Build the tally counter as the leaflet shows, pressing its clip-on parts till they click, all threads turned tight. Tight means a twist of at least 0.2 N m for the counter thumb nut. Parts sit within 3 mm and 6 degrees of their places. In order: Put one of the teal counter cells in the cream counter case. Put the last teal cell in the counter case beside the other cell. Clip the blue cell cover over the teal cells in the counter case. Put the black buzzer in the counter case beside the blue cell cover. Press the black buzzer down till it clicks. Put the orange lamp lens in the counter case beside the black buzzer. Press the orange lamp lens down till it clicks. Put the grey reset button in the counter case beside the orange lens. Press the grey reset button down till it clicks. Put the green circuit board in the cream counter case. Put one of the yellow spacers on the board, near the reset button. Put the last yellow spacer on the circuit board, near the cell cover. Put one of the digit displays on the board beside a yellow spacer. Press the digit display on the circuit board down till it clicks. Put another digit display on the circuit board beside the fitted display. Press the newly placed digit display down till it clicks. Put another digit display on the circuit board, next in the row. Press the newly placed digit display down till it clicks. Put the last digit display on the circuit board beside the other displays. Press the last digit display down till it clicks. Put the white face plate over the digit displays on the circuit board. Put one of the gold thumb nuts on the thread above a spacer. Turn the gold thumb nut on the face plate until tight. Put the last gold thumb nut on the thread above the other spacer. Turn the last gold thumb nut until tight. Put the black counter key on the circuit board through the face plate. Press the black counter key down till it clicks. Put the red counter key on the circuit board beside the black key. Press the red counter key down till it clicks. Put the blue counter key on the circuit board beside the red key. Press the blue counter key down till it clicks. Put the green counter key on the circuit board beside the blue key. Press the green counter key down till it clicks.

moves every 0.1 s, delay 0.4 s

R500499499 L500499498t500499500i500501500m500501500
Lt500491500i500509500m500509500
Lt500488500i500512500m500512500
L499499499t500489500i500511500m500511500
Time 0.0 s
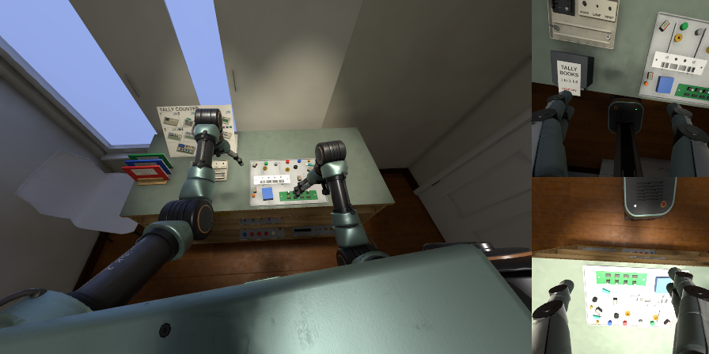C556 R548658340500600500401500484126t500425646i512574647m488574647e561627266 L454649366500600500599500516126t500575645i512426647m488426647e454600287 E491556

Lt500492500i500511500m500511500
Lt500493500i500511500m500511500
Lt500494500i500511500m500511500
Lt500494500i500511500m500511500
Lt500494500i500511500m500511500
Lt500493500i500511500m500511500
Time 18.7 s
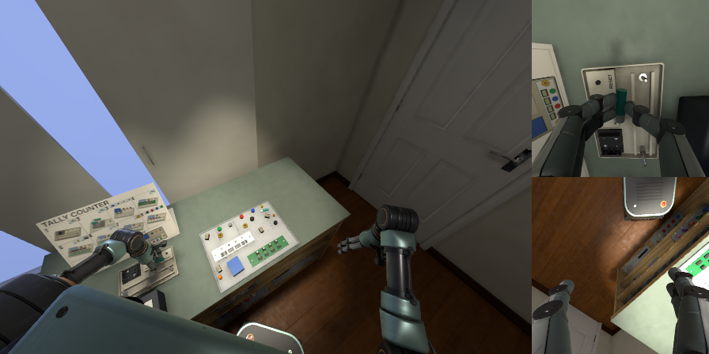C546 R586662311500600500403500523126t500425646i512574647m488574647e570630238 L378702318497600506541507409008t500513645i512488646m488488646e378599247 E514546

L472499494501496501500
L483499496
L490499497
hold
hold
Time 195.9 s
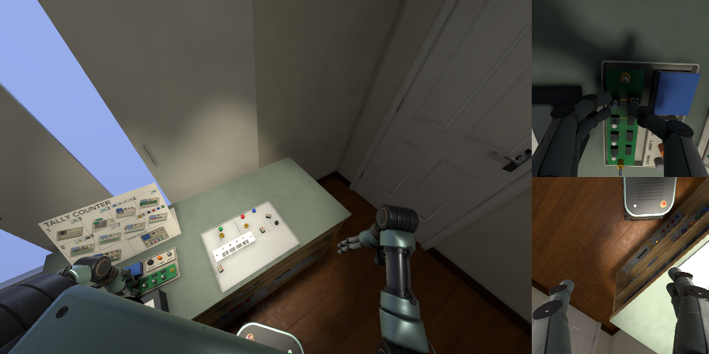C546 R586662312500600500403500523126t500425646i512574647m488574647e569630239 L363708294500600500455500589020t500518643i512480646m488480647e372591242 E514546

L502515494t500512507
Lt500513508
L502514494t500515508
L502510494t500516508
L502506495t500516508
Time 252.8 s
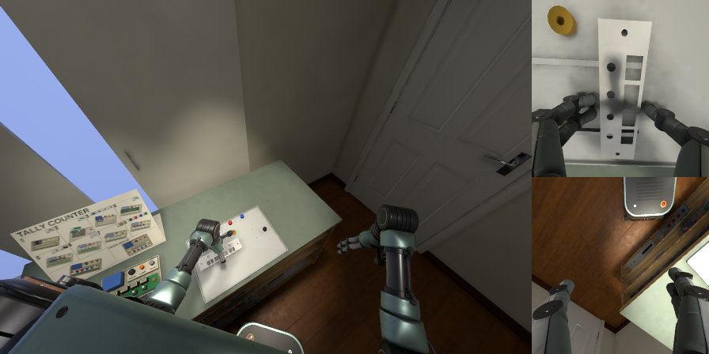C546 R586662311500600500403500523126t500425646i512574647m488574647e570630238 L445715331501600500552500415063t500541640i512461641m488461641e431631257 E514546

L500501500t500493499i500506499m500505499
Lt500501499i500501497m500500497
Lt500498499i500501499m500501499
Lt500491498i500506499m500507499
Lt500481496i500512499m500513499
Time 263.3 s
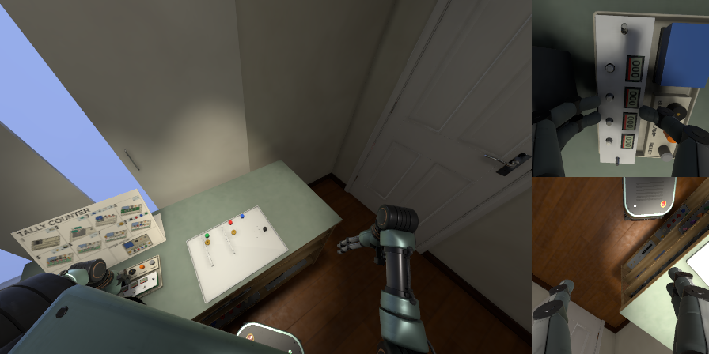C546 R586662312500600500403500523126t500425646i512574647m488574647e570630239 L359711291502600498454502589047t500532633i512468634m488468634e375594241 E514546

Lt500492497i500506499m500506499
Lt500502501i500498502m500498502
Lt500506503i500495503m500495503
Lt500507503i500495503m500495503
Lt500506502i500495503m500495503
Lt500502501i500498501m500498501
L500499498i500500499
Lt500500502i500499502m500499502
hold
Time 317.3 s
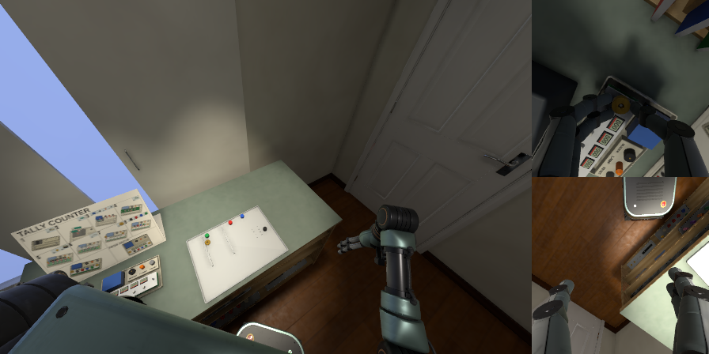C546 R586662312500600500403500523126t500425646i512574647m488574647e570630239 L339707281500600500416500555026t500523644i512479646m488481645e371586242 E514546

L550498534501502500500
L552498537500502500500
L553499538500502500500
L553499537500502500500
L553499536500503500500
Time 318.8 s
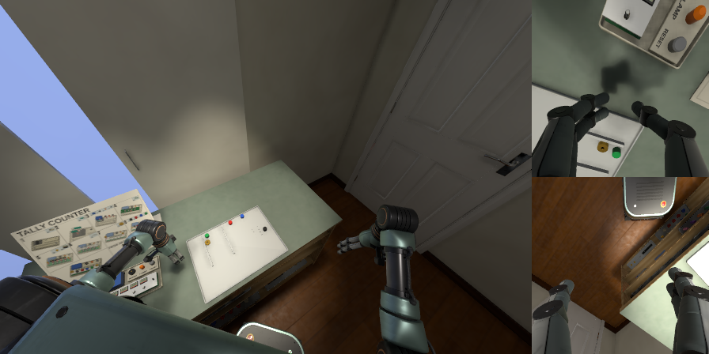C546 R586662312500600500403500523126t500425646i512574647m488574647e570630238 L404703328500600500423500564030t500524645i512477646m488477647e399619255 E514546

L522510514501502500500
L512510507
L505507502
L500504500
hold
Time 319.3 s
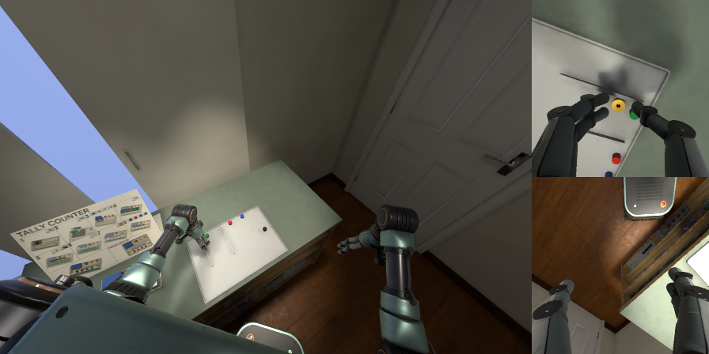C546 R586662311500600500403500523126t500425646i512574647m488574647e570630238 L423705342500600499425500567030t500524645i512477646m488477647e415626266 E514546

hold
hold
hold
L500504499
L499509499
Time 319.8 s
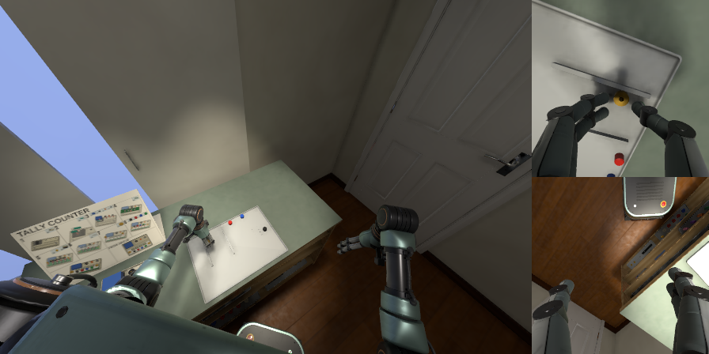C546 R586662311500600500403500523126t500425646i512574647m488574647e570630238 L426708344500600500426500568030t500524645i512477646m488477647e420627268 E514546

L499511499
L500510499
L500507500
L501503499
L502500497
L503499496
L504499495
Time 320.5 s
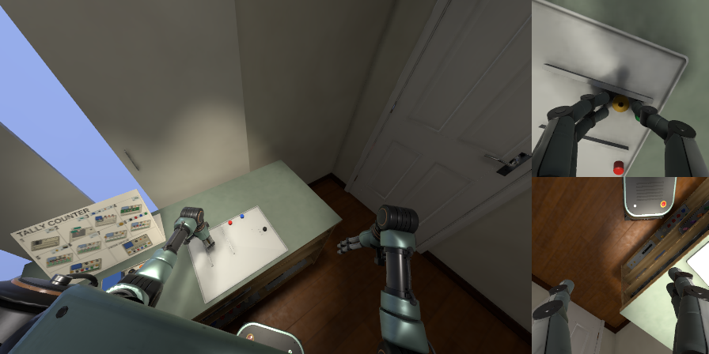C546 R586662311500600500403500523126t500425646i512574647m488574647e570630238 L426713344500600500426500567030t500524645i512477646m488477647e422627270 E514546

L504499495
L502499498
L499500501
L498501501
L498502501t500496500i500504500m500505500
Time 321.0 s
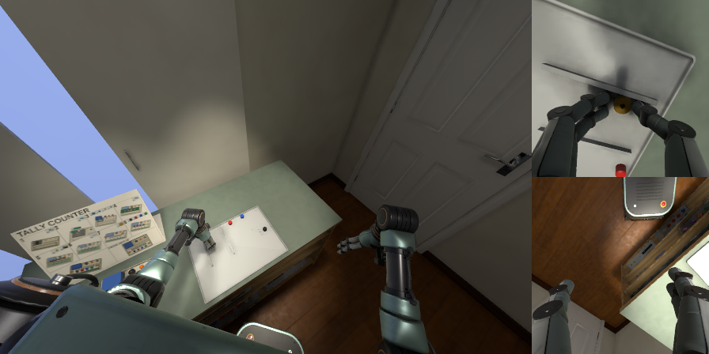C546 R586662311500600500403500523126t500425646i512574647m488574647e570630238 L427714343500600500426500568030t500524645i512477646m488477647e422627268 E514546

L499502500
Lt500495500i500504500m500505500
L500500499t500496500i500504500m500505500
Lt500496500i500504500m500505500
Lt500501500i500504500m500501500
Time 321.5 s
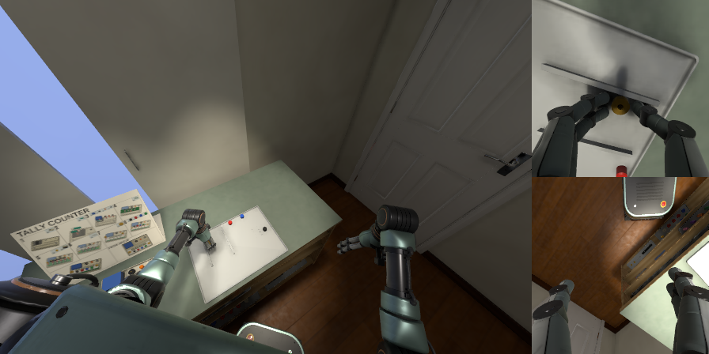C546 R586662311500600500403500523126t500425646i512574647m488574647e570630238 L427715344500600500426500567027t500522645i512479646m488479647e422627269 E514546

Lt500501500i500505500
Lt500496499i500501500m500504499
L500499499t500490497i500503499m500507498
L500496499t500485495i500506497m500511497
L500491499i500508496m500511496
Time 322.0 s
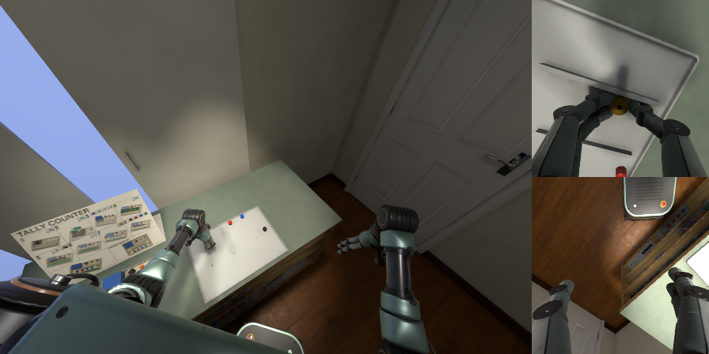C546 R586662311500600500403500523126t500425646i512574647m488574647e570630238 L427715344500600500426500568020t500520646i512483647m488482647e422627270 E514546

L500484499t500487495i500509497m500512496
L500478499i500509497
L500473499
L500473499
L500480499
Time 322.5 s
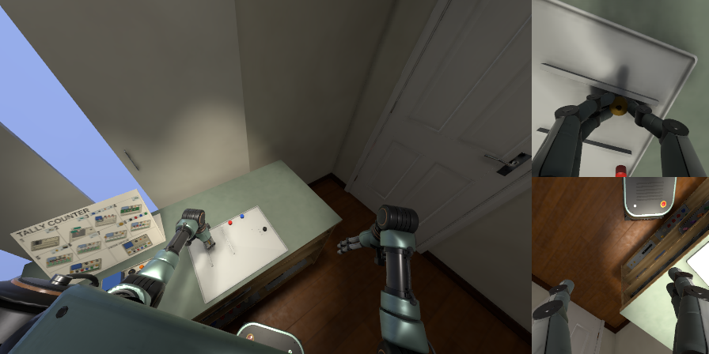C546 R586662311500600500403500523126t500425646i512574647m488574647e570630238 L427713344500600500426500568016t500517645i512485646m488483647e421627268 E514546

L500488499
L500494499
hold
hold
hold
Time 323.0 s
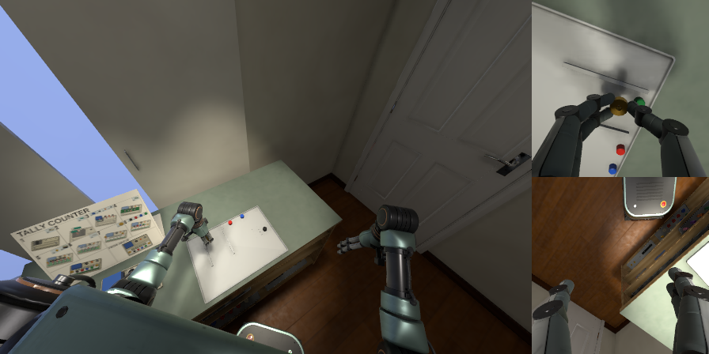C546 R586662311500600500403500523126t500425646i512574647m488574647e570630238 L427702344500600500426500567016t500517645i512485646m488483647e417626266 E514546

hold
L498499497500491500500
L494499494500480500500
L488499488500464500500
L484499484500452500500
L482500482500446500500
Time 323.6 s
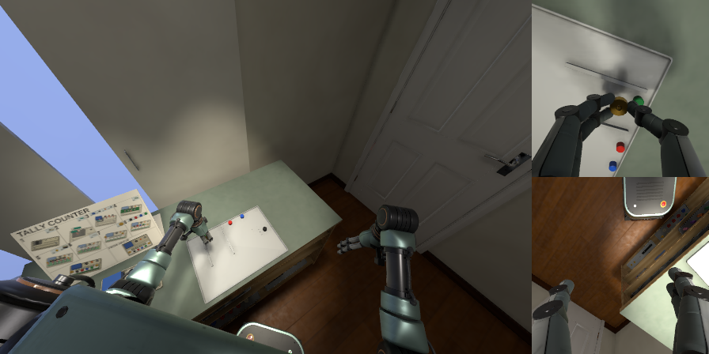C546 R586662311500600500403500523126t500425646i512574647m488574647e570630238 L427701344500600500424500565016t500517645i512485646m488483647e417626266 E514546

L481500482500444500500
L481500481500444500500
L481499481500444500500
L480499481500443500500
L480499481500443500500
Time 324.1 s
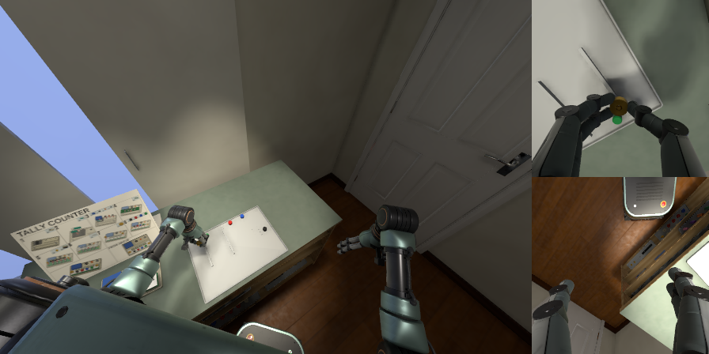C546 R586662311500600500403500523126t500425646i512574647m488574647e570630238 L420701337500600500400500499016t500517645i512485646m488483647e411625261 E514546

L480500481500444500500
L480500481500443500500
L481499481500444500500
L481499481500443500500
L481499481500443500500
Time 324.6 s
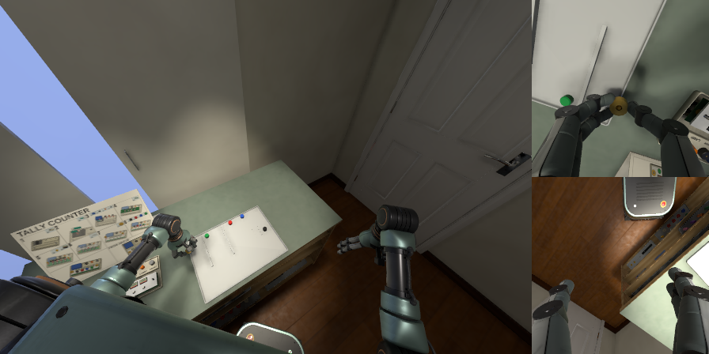C546 R586662311500600500403500523126t500425646i512574647m488574647e570630238 L409702327500600500455500411016t500517645i512485646m488483647e397618252 E514546

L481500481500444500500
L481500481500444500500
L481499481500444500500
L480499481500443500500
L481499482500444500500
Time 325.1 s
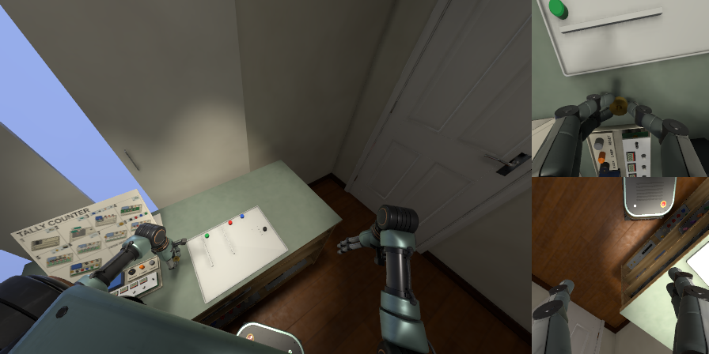C546 R586662311500600500403500523126t500425646i512574647m488574647e570630238 L399702318500600500551500414016t500517645i512485646m488483647e387610246 E514546

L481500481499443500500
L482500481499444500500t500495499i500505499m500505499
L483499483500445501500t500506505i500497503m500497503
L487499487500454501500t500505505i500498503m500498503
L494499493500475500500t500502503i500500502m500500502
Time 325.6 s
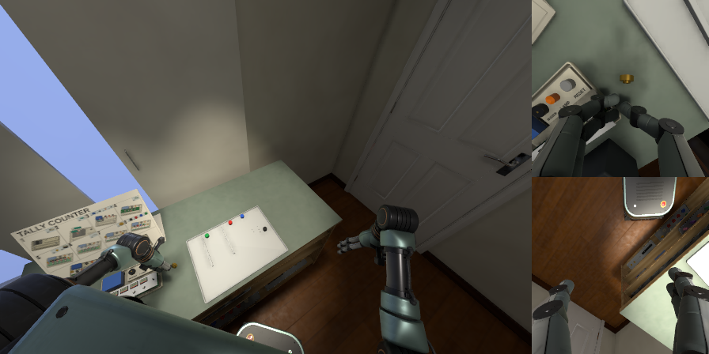C546 R586662312500600500403500523126t500425646i512574647m488574647e570630238 L389702309501600500600499497000t500505641i512492643m488494643e378600243 E514546

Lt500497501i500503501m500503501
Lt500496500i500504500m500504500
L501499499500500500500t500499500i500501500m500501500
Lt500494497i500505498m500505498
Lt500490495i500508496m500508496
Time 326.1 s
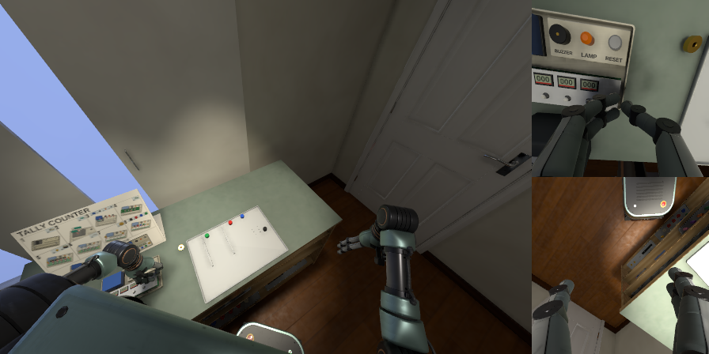C546 R586662312500600500403500523126t500425646i512574647m488574647e570630238 L383702304501600500584500555000t500508645i512492646m488493646e375594242 E514546

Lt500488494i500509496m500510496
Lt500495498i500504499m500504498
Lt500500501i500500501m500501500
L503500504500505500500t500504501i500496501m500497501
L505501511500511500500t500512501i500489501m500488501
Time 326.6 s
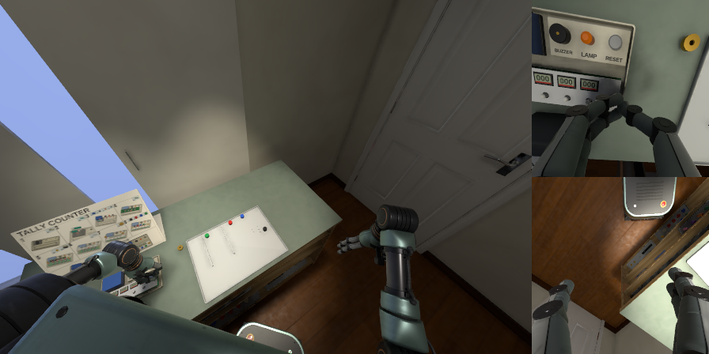C546 R586662312500600500403500523126t500425646i512574647m488574647e570630238 L383702303501600499584500555000t500503644i512496645m488497646e375594242 E514546

L509503523500522500500t500519501i500482501m500482501
L514506534501531501500t500517500i500484500m500483500
L518508543501537501500
L518508544500538501500
L517507542500539500500
L515506535500538500500
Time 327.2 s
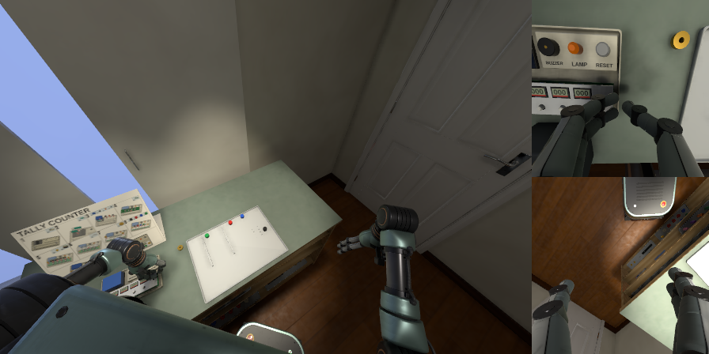C546 R586662312500600500403500523126t500425646i512574647m488574647e570630239 L386704311501600499594499535017t500518646i512483647m488484647e381603246 E514546

L512505528501534500500
L509503522501528500500
L506501514501519501500
L504500508501512501500
L502500503500506500500
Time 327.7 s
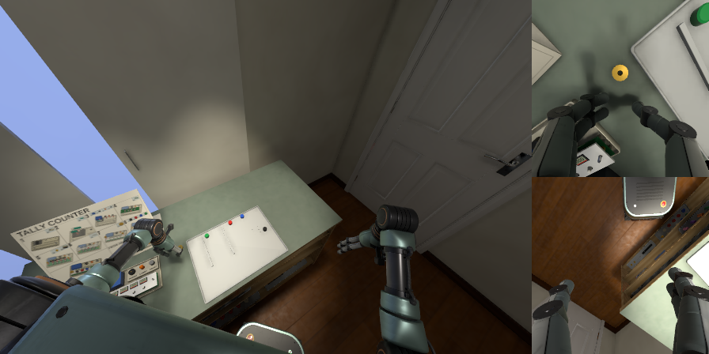C546 R586662311500600500403500523126t500425646i512574647m488574647e570630238 L393708330500600499597500476031t500525645i512476646m488476646e395616257 E514546

L501500500500502500500
hold
hold
hold
L498499501
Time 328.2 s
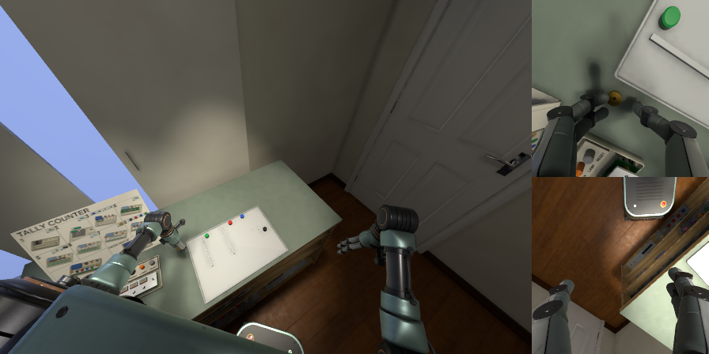C546 R586662311500600500403500523126t500425646i512574647m488574647e570630238 L396709337500600500584500446031t500525645i512476646m488476646e401619265 E514546

L495501502
L495503502
L497505501
L499509500
L500511499
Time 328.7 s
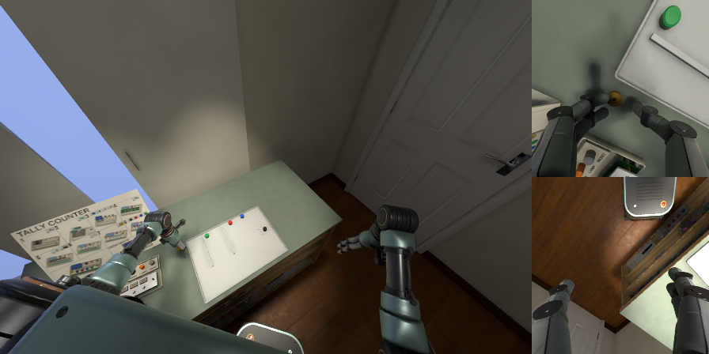C546 R586662311500600500403500523126t500425646i512574647m488574647e570630238 L395710338500600500585500447031t500525645i512476646m488476646e401619265 E514546

L500510499
L500507499t500497500i500504500m500504500
Lt500496500i500505500m500505500
L501501499
Lt500496500i500505500m500505500
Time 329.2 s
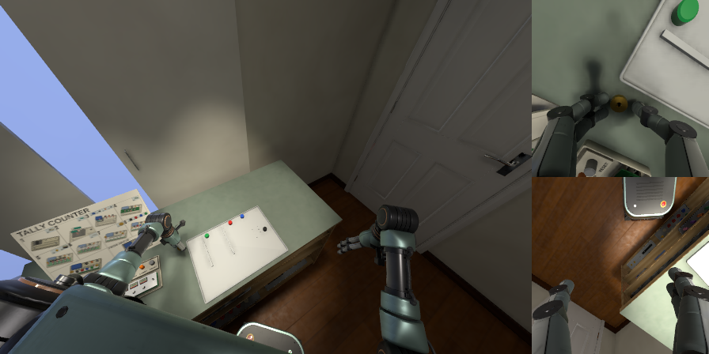C546 R586662311500600500403500523126t500425646i512574647m488574647e570630238 L394715338500600500585500447031t500525645i512476646m488476646e404619268 E514546

Lt500496500i500505500m500505500
Lt500496500i500505500m500505500
Lt500501500i500505500m500501500
Lt500500501i500501500
Lt500495498i500503498m500504498
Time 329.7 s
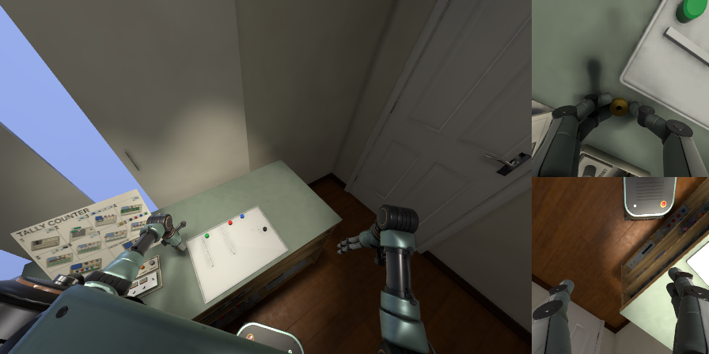C546 R586662311500600500403500523126t500425646i512574647m488574647e570630238 L394716338500600500585500447019t500519645i512483646m488482647e405620269 E514546

L500497499t500489496i500505497m500507497
L500494499m500507498
L500488499
L500483499i500506498
L500478499m500508497
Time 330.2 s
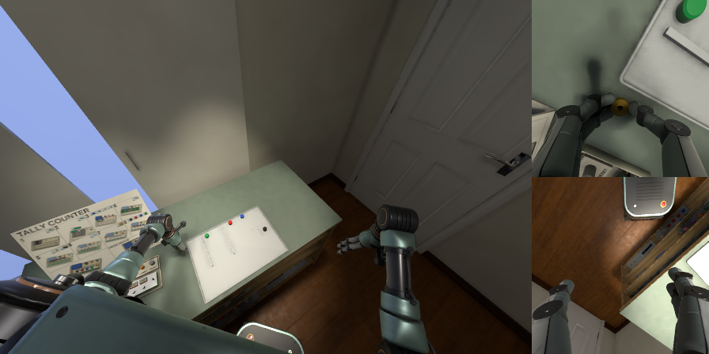C546 R586662311500600500403500523126t500425646i512574647m488574647e570630238 L394716338500600500585500447016t500518645i512486646m488484646e405620269 E514546

L500475499
L501475499
L501479498500500499500t500491497
L501486499i500507498
L500491499
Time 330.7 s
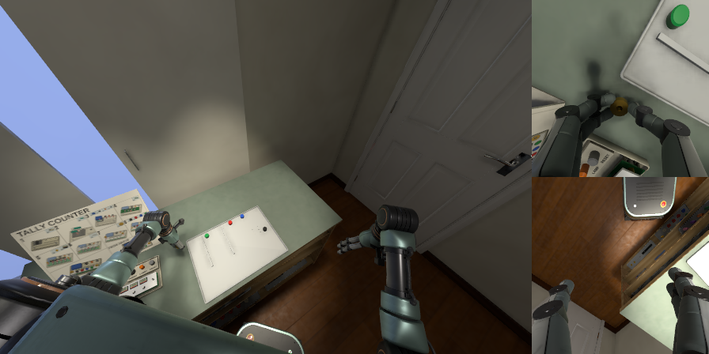C546 R586662311500600500403500523126t500425646i512574647m488574647e570630238 L394707338500600500585500447015t500518645i512485646m488484646e399618265 E514546

Lm500508497
L500497499t500490497
Lt500490496
Lm500509497
L501499499
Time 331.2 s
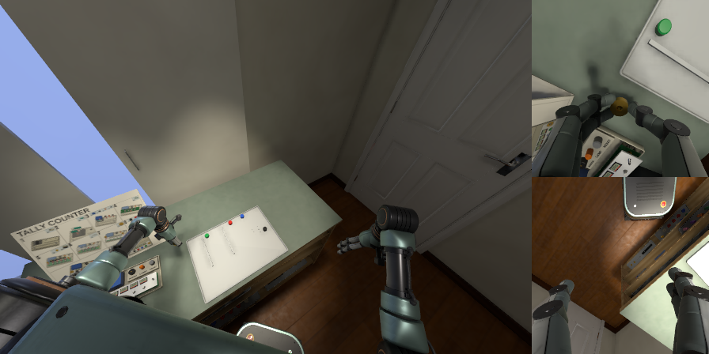C546 R586662311500600500403500523126t500425646i512574647m488574647e570630238 L394701338500600500585500447015t500518645i512486646m488484646e395615263 E514546

Lt500489496i500508497
hold
Lm500510497
L500499498500499500500
L498499492500493500500
L494499484501485500500
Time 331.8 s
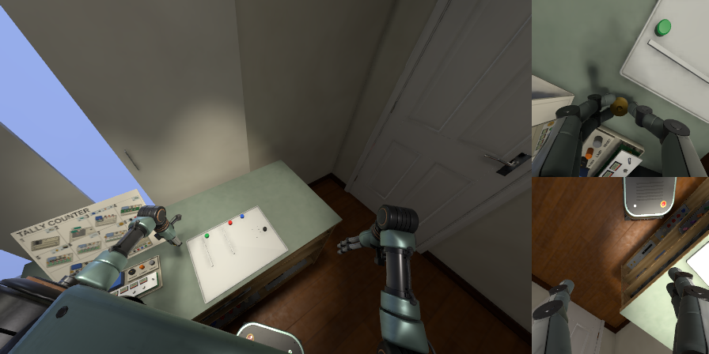C546 R586662311500600500403500523126t500425646i512574647m488574647e570630238 L394701338501600500585500447015t500517645i512486646m488484646e396615263 E514546

L489500471501473500500
L484501459500462500500
L481501452500457500500
L481500452500457500500
L483501455500456500500
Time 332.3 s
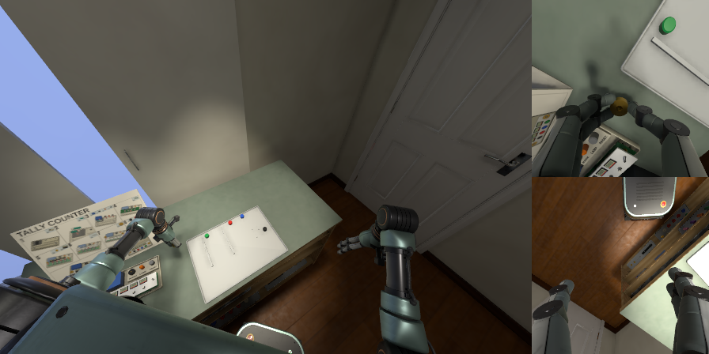C546 R586662311500600500403500523126t500425646i512574647m488574647e570630238 L392701334500600501591500460015t500517645i512486646m488484647e391613257 E514546

L486501462500457500500
L489500469500461500500
L492499477500470500500
L494499484500479500500
L497499490500487500500
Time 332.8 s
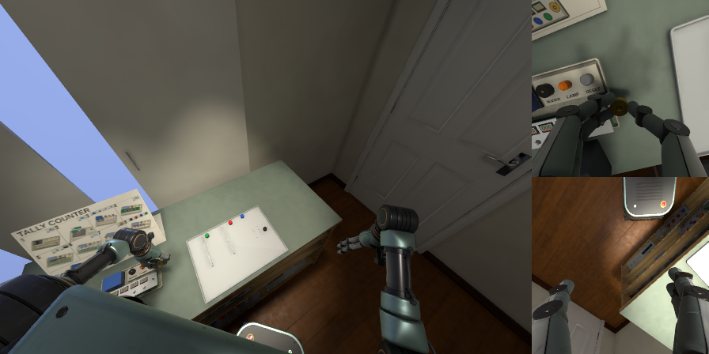C546 R586662312500600500403500523126t500425646i512574647m488574647e570630239 L383702312500600501594500533015t500517645i512486646m488484647e377598245 E514546

hold
L500499497
L500499499500500500500
hold
hold
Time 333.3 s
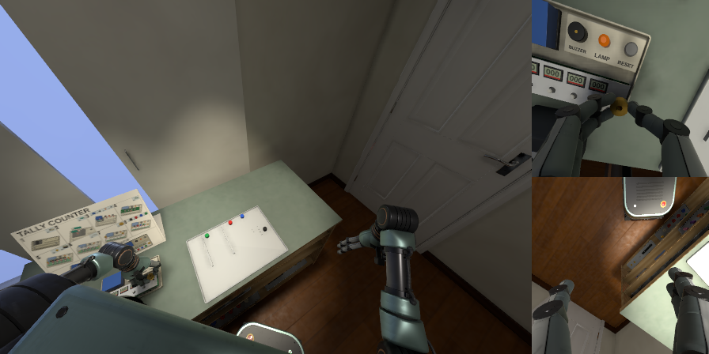C546 R586662312500600500403500523126t500425646i512574647m488574647e570630238 L380703303499600501573500569015t500517645i512486646m488484647e373592242 E514546

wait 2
L501501499
L501502499500500499500
L500503499
L500504499500500500500
L501505498
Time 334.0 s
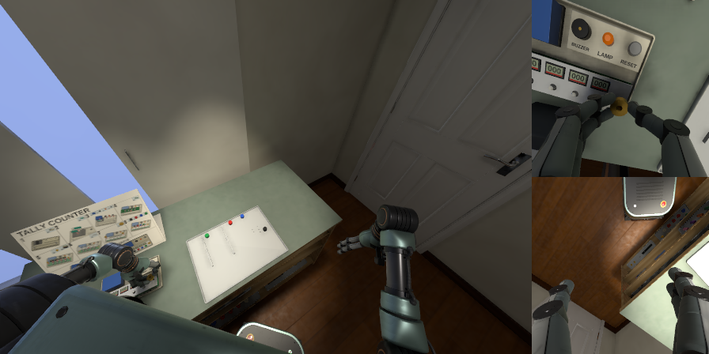C546 R586662312500600500403500523126t500425646i512574647m488574647e570630238 L380703302500600500572500569015t500517645i512486646m488484647e374592242 E514546

L501504499
L501503499
L501502499
L500501499500504500500
L500499499500523500500
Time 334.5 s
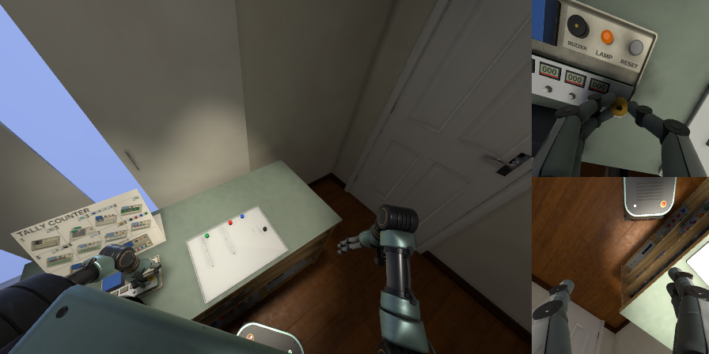C546 R586662312500600500403500523126t500425646i512574647m488574647e570630238 L380706302500600500572500569015t500517645i512486646m488484647e376595242 E514546

L500499499500544500500
L500499499500557500500
L500499499500559500500
L500499498500559500500
L500499498501559500500
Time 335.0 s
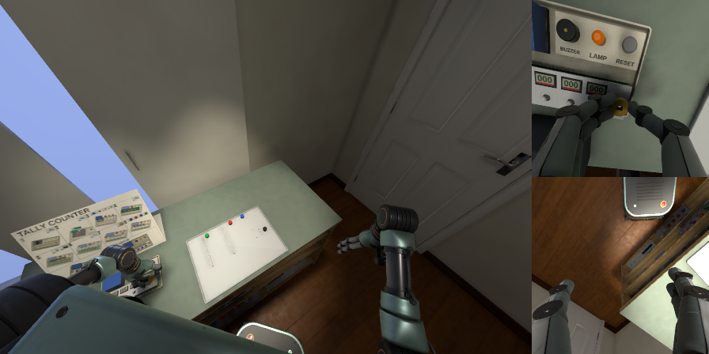C546 R586662312500600500403500523126t500425646i512574647m488574647e570630238 L379706302500600500585500553015t500518645i512486646m488485646e376597242 E514546

L500499498501559500500
L500499498500559500500
L500499499500559500500
L499499499500558500500
L499499499500559500500
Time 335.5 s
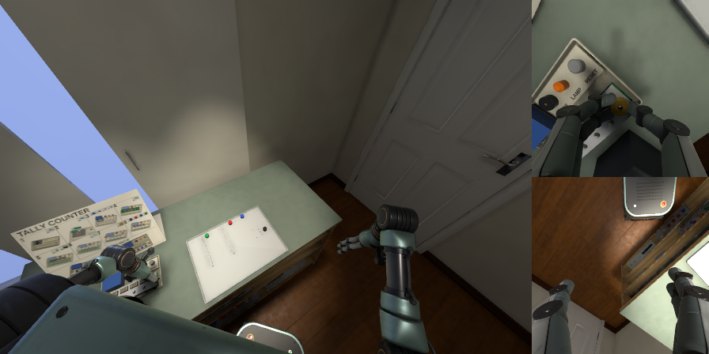C546 R586662312500600500403500523126t500425646i512574647m488574647e570630238 L380706302500600500583500445015t500518645i512486646m488485646e376596241 E514546

L499499499500559500500
L499499499500558500500
L499499499500559500500
L499499499500560500500
L499499500501558500500
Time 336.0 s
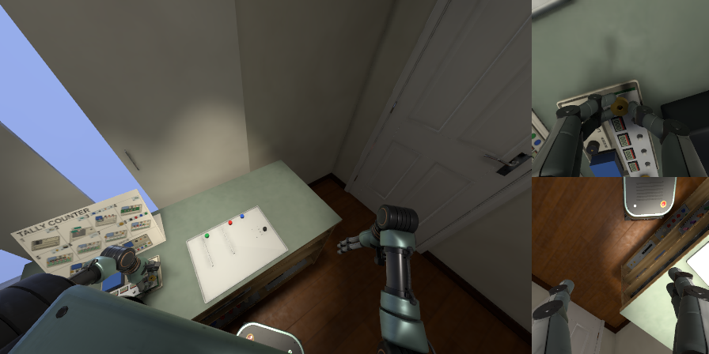C546 R586662312500600500403500523126t500425646i512574647m488574647e570630238 L380706302500600500494500400015t500518645i512486646m488485646e376597241 E514546

L499499500501559500500
L499499500500558501500
L499499500500560501500
L499499500500559500500
L499499500500558500500
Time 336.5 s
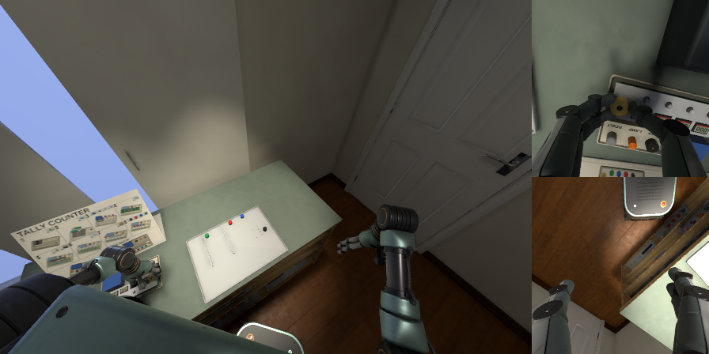C546 R586662312500600500403500523126t500425646i512574647m488574647e570630239 L379707302500600500411500453015t500518645i512486646m488485646e376596241 E514546

L500499501500559500500
L500499500500560500500
L500499500500559500500
L501499500501559500500
L501499500501554500500
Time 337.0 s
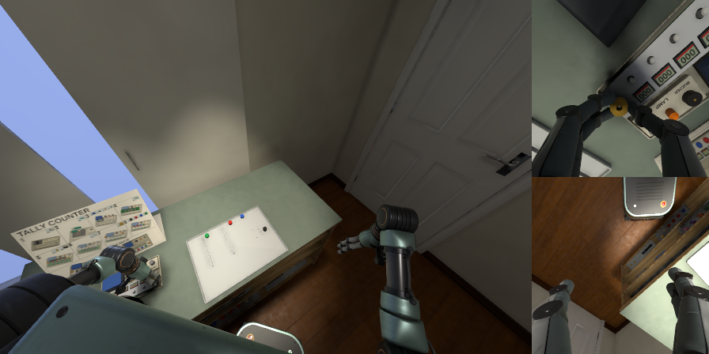C546 R586662312500600500403500523126t500425646i512574647m488574647e570630238 L379707302500600500416500554015t500517645i512486646m488485647e376597241 E514546

L501499500500536500500
L500499500500514500500
hold
hold
L500498499t500491497i500505499m500508497
